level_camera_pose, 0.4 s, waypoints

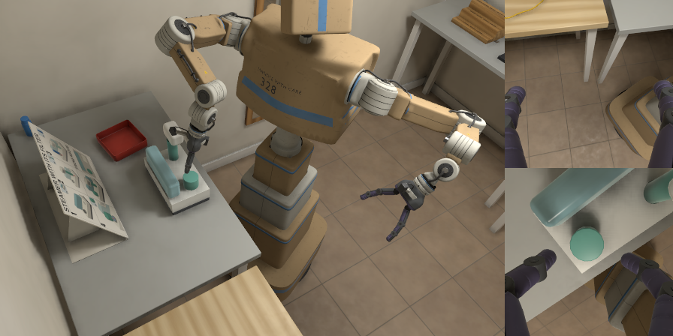R -131 1119 960, -20 98 3, 12 0 99, 66, tips 0 -42 146, 0 41 147. L 453 1050 716, -65 73 -21, -39 -9 92, 126, tips 0 75 146, 0 -74 147. Base. Camera 1320, 6 76 64, 100 -7 0
R467780490480598503512500599066t500500500i500500500 L613763429435573479461491592126t500500500i500500500 B500500500

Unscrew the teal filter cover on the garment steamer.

R467801489500600500529500596066
